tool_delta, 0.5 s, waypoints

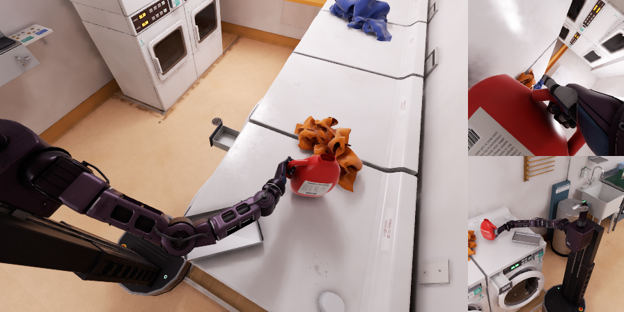R 223 661 371, 96 10 26, -27 7 96, 0, tips 56 82 64, 18 37 60, 5 34 53, -10 33 55, -24 45 67. Camera 805, -2 84 55, 100 2 0

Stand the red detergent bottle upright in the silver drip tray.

R495500497500498499501t498499503i500500498m500501497r500501497l500499497
